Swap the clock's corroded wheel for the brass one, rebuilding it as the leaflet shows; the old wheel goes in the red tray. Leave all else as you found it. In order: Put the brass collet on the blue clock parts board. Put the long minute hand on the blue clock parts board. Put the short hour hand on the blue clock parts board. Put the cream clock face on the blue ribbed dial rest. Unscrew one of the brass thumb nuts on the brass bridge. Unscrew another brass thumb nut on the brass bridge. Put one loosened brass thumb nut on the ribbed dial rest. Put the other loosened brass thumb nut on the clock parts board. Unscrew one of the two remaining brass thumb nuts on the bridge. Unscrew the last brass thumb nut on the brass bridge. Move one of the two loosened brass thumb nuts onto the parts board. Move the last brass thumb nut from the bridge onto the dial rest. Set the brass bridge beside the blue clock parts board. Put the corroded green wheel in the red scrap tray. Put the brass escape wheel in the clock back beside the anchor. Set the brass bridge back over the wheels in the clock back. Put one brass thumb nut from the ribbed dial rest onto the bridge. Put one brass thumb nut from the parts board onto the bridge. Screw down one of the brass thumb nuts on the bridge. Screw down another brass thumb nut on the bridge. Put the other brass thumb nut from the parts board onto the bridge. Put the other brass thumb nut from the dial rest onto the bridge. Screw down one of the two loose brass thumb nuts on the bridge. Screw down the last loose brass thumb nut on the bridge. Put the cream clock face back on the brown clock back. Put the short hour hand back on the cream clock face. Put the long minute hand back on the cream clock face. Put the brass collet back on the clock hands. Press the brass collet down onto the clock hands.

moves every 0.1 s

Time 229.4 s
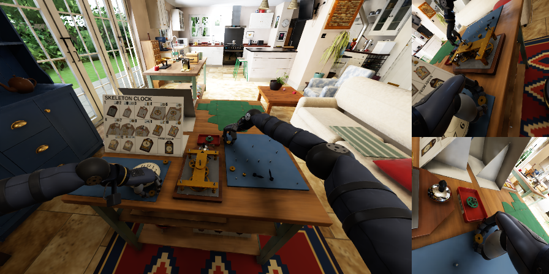C537 R533621400500600500436500577016t515531624i524561625m506562625r490540561l479539555e577566309 L448622324499600500423499436015t515467623i524437625m506437625r490460560l479460554e365563262

R500504500 L500504500
R500499499r500501497l500500498 L501499500500498500500r500499498l500499498
R498485497e506482499 L502487500500492500500
R495470493e511474498 L505475500500484500500
R490462483r500501499l500501499 L511466501500476500500r499499499l500499499
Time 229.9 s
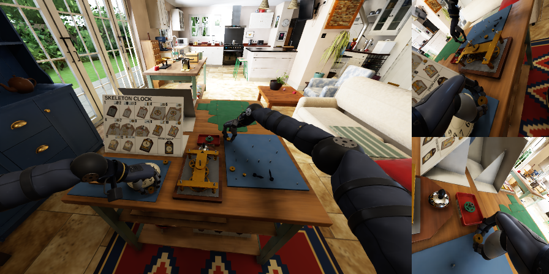C537 R531612399500600500436500577016t515531624i524561625m506562625r490541557l479539552e579560309 L449614324499600500431499427015t515467623i524437625m506437625r491459557l479459552e365562262

R484466473 L519465502500472500500e510491529
R478479464 L530474504500470501500e521491549
R473494457r499501499l500501499 L539486506500470501500r500498499e534493566
R472504455 L545499507500472500500e546493571
R472509456 L545507506500476500500e554496566
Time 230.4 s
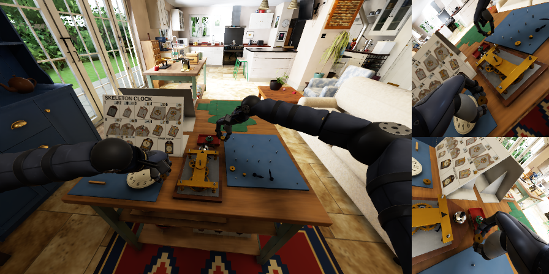C537 R519600380500600501436499577016t515531624i524561625m506562625r490543556l478541551e591547304 L465600326500600499477499403015t515467623i524437625m506437625r490457556l478458551e379558288

R477513464 L537513504501480500500e550501551
R483515474 L526516503501485500500e539503534
R491514486 L514514502500492500500
R496509495
hold
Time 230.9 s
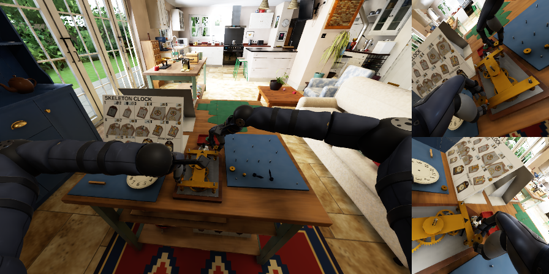C537 R512602368500600500436500577016t515531624i524561625m506562625r489543556l478541551e592545302 L477603327500600500499500400015t515467623i524437625m506437625r490457556l478458551e395559304

R499507499
Lt503485496i498510497
hold
hold
R500508499 L500509498500499500500
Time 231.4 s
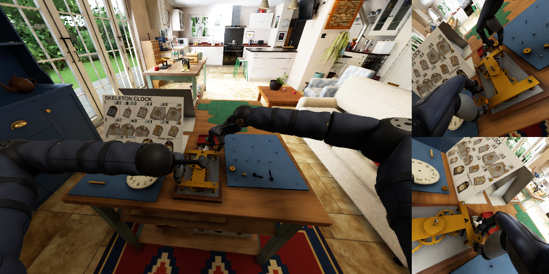C537 R512603368500600500436500577016t515531624i524561625m506562625r489543556l478541551e592545303 L477603327500600500499500400016t515468624i524437625m506437624r490457556l478458551e395559304

R499510498 L501510497
R499511499 L501510498
R500511500 L500510499
R500511500 L500511500
R500512500 L500512500
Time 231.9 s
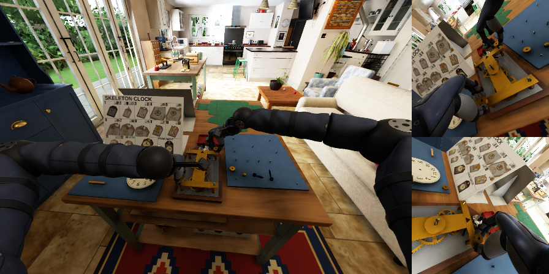C537 R511604367500600500436500577016t515531624i524561625m506562625r489543556l478541551e592545303 L477604327500600500500500400015t516468624i524437625m506437624r490457556l478458551e396560304

R500513499t500517495l500501500 L500513499
R500512499 L500513499
hold
R500508499
Lt501487496i498509497m501506499
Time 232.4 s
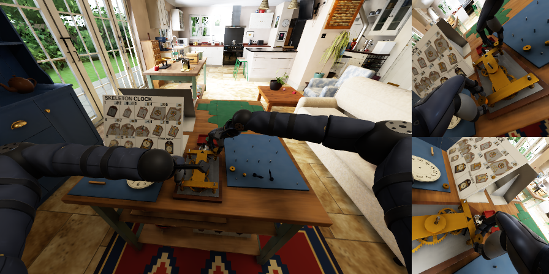C537 R511606367500600500436500577016t514531624i524561625m506563625r489543556l478542551e592546303 L477606327500600500500500400015t516467624i524437625m505437624r490457556l478458551e396561304

Lt501485495i498510496m501507498
Rt501513496i499493498m500493497
R501507500t500504499i500498499m500498499 L501507500500501500500
R501507501500499500500t500499500i500501500m500501500 L501507501
R501507501500497500500t500498500i500502500m500502500 L500507501500503500500
R501507500500495500500t500497500i499503500m500503500 L501507501500507500500t501488496i498509498m500506498
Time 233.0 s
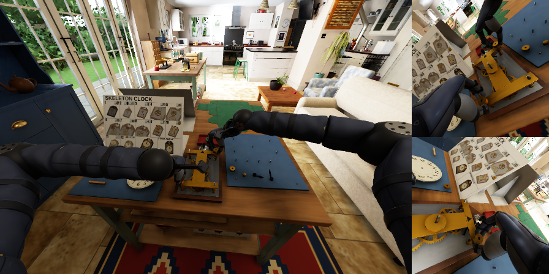C537 R512606368500600500434500575020t514529624i524563625m506565625r489543556l478542551e592547303 L477606327500600500497500400016t515468624i523437625m506437625r490457556l478458551e395561304

R501508500500488500500t500496500i500504500m500504500 L501507500500516500500t500490497i499507498m500504498
R501507500500480500500i500506500m500504500r500500503l501498503 L501507500500525500500
R500507501500471500500t501498500i500504500r500499504l501497505e497528504 L500508500500537500500t501489497
R500507501500465500500r501498507l500499503e491539506 L500507500500546500500t502489497m500504499e471493472
R500508500500463500500l501499505 L500507500500547499500e476490476
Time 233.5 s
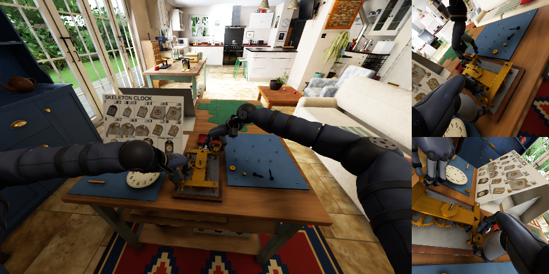C537 R512606368500600500407500536029t515525624i524569625m506569625r490541562l478540555e591558304 L477606327499600500439499420016t515469624i524438625m506436625r490457556l478458551e384560294

R501507500500465500500r500501503 L500507500500544499500t502487496i498507498m500505498
R500507500500467500500r500500502l501499504 L500507500500542499500t502484495i498508498m500506498
R500507500500470500500r500500502 L500507500500542499500t502483495
R500507500500473500500l500500501 L500507500500542499500
R500507500501477500500r500499501 L501507500500543500500i499509497e512502514
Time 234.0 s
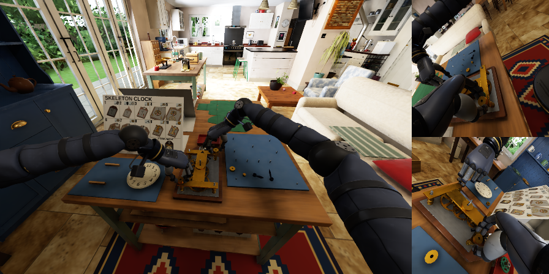C537 R512606368500600500402500482029t515525624i524569625m506569625r490541565l479539560e578564309 L477606328500600500401500486016t515468624i523437625m506437625r490457556l478458551e381560291

R500507500501487500500 L501507500500547500500e518502520
R501507500500496500500 L501507500500551500500
L501507500500555500500
L501507499500557500500
L501507499500558500500e544502531
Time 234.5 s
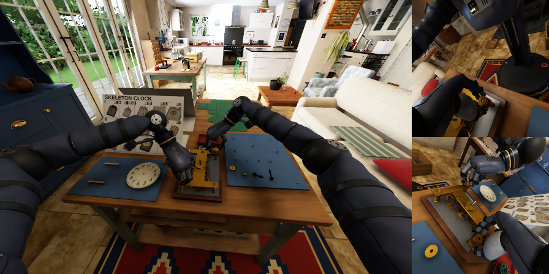C537 R512606368500600500403500474029t515525624i524569625m506569625r490540566l479539560e574564310 L477606328501600500432500573016t516468624i524438625m506437625r490457556l478458551e395563304

L501507499500558501500e547498529
L501507499500554501500e544496524
L501507499500546501500e536487518
L501507499500529501500e523486510
hold
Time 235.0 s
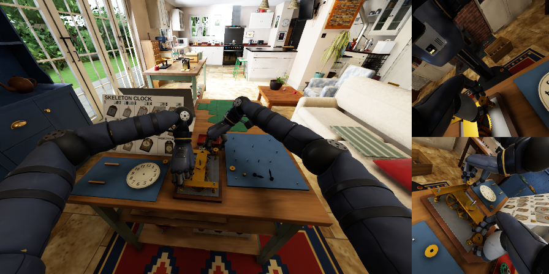C537 R512606368500600500403500474029t515525624i524569625m506569625r490540566l479539560e574564310 L477606328501600499501501600016t517469624i524437625m506438625r490457556l478458551e414559314

hold
L500507499501501501500t499483494
hold
Rt500503500i500497500m500497500 L500507499500500502500t499487496i498508498m500504499
Rt500504500i500495500m500495500 Lt500495498i499503499m500502499
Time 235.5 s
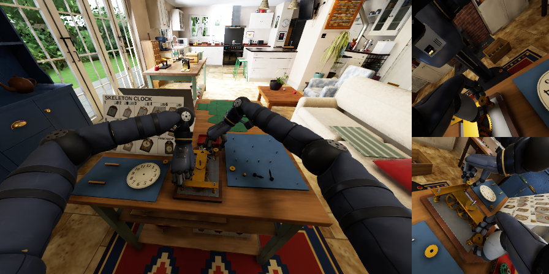C537 R512606368500600500403500474026t515527624i524567625m506568625r490540566l479539560e574564310 L477606328500600499502501600016t516469624i523437625m506437625r490457556l478458551e415559314

R500507500500501499500t500504500i500495500m500495500 L500507499501499501500t500501500i500499500m500499500
R500507500500503499500t500504500i500495500m500495500 L500507499501497501500t500502500i500498500m500498500
R500506500500506500500t500504500i500496500m500496500 L500507499500494500500t500502500i500497500m500497500
R500507500500515500500t501505499i500498499m500498499 L499507500500485500500t500503500i500496500m500496500
R500507500501525500500t501511497i499496498m500495497r500500497l500500498e529496493 L499507500500475501500t500503500
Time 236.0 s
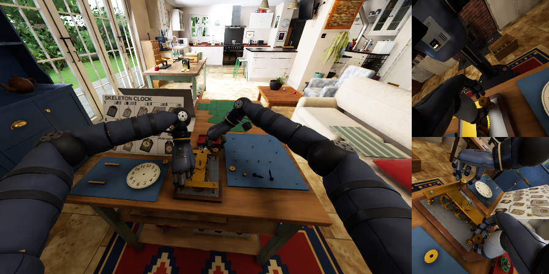C537 R512606368501600500401501486019t515529625i524562626m506563626r490540566l479539560e577564309 L477606328500600500491500600023t516472624i524433625m506434625r490457556l478458551e412559313

R501507499501534500500t502516495i499494498m500493497l501500497e536490489 L499507500501466501500i500499500m500498500r500501501l500501501e474500489
R500507499500541501500i499493498m500493497r500500497e535484488 L500507499501460500500t499502500i500499500m500499500r500501502e469498484
R500507499500543501500t502515495i499492498m500492497r500500497l501501497 L499507499500458499500t499501500m500499500r500502506l501502505e467498481
R500507499500541501500r500500497 L499507499500459499500r500501504l501501504e467499480
R499507500500539500500r500500497l500500498 L499507500500461500500l501502503e470497479
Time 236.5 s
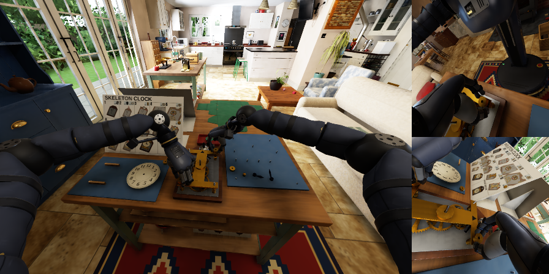C537 R512606368500600500415500553016t514531624i524562625m506563625r490540561l479540555e592555304 L477606328499600500428500570028t516475624i524431625m506431625r490459561l479460555e397559305

R499507499500538500500t503515495r500500497l500500498e500478498 L499507500500462500500r500500502l500500504
R499507499500539500500l500500498e497496501 L500507500501462500500l500500504
R499507500500541500500e493509504 L500507500501460500500r500500502
R499507500500542500500t504515495m499492496r499501498l500501498 L500507499500459499500r500500502e480489479
R499507500500542500500 L500507499500460499500r500500502e483485481
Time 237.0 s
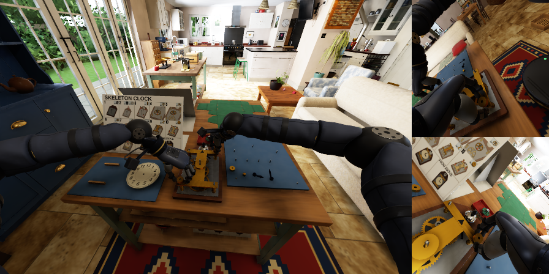C537 R512606368500600500472500596016t514531624i524562625m506563625r490540558l479540552e589551305 L477606328499600500400499504028t516475624i524431625m506431625r490459564l478461559e384555294

R499506500500541500500 L499507499501461500500r500500502e489487486
R499506500500540499500i498493497m500493497r500502499l500501499 L500507499500462500500e492490490
R499507500500539499500 L501507499500462499500e496495495
R499507500500539499500 L500507499500461500500e500503501
R500506500500540500500 L500507500500461500500e506507508
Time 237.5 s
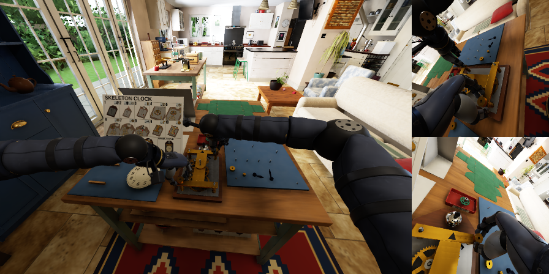C537 R512606368500600501543499590016t514531624i524562625m506562624r490542556l478541551e574550310 L477606327499600499421499438028t516475624i524431625m506431625r490459566l478461560e381551290

R500506500499543500500 L500507501500458500500e515504516
R500507501499547500500 L501507501500454500500e523497524
R499506500499548499500 L501508500501453501500
R499506500499548499500 L501507500501453501500
R500507500499538500500 L501507500500462501500
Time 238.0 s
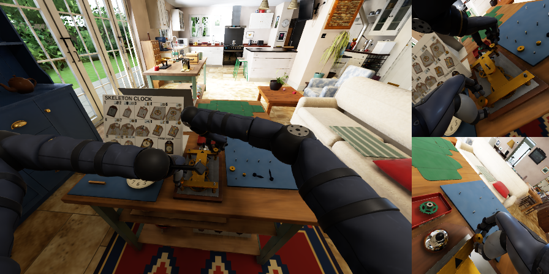C537 R511606368500600500597500523016t513531623i524561624m506563624r490542556l478541551e551554312 L477606327501600500498500400028t516475624i524431625m506431625r490459566l478461560e394552302

R500506499500520500500t506515495r500501500 L500507500500480501500
R500506499
hold
hold
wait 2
L500508501
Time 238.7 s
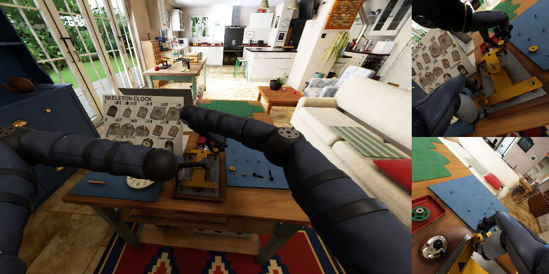C537 R511606368501600501599499513016t515531623i524562625m506562624r490543556l478541551e546556311 L477606327500600500509500400028t516475624i524431625m506431625r490459566l478461560e399552306

L500509501
hold
hold
hold
Rt502508498i499496499m500496499 L500506500t499496500i500505500m500505500
R500506500499499500500t500501500i500499500m500499500 L500505500500501500500
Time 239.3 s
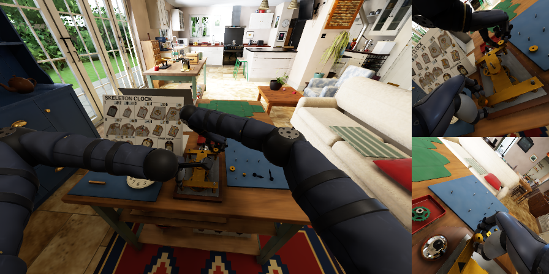C537 R511606368501600501599499513016t515531623i524562625m506563625r490543556l478541551e546556311 L477606327500600500509500400026t515474624i524432625m506433625r490459566l478461560e399552306

R500506500499497500500t500499500i500501500m500501500 L500506500500503499500t500496500i500505500m500505500
R500507500499494501500t500498500i500503500m500503500 L500507500500507499500t500496500i500505500m500502500e492497494
R500507499499485501500t501497500i500504500m500503500 L500507500500516500500t500496500m500500499
R500507499499474500500i500503500 L500507499500526500500t500497499i500501499m500502499
R500507499499460500500m500502500r500499501l500499501 L500508499500539500500t500491497i499504498m500506498r500500498l500500498
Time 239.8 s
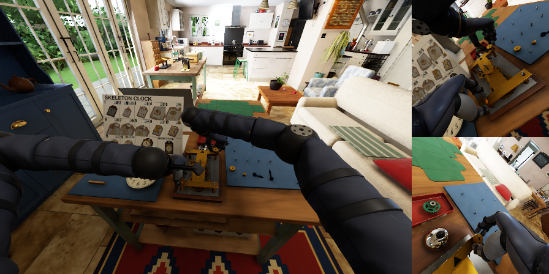C537 R511606368500600501591499542024t515527624i524566625m506567625r490543556l478541551e552554312 L477606327500600500478500402018t516470624i524438625m506436625r490459566l478461559e392551301

R500508499499451500500t500499500i500502500r500500503l501497503e547488498 L499508500500549500500t500484494i499507497m500509497r500500497l501500497e466495468
R500507499500453500500t500498500m501502500r500499504l501498505 L499507500500548499500t500483495i499508498r500500497e476483472
R501507499500459500500 L499507500500541499500m499509497r500500497l501499497e485478480
R501508499499462500500r500497504l500500502 L499507501500537499500r500500497e493482488
R501507500500464500500r500498504l500501503 L499507501500536499500r500500497l500500498
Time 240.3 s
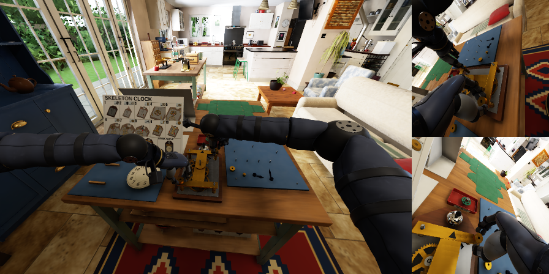C537 R511606368501600500539500592028t515525624i524568625m506569625r490541561l479539556e574550310 L477606327499600500419499441015t516468624i524439625m506437625r490459561l479460555e382544290

R500507500500465501500r500499505 L500507502500536499500r500500497l500500498
R500507500499465501500r500500502l500500503 L500507502500535500500
R501507501500464500500r500500502e526503491 L500507501500536500500t498484495r500499497l500499498
R501508501500462500500e523500491 L500507501500539500500
R501508500499459501500e521501491 L500507502499542499500
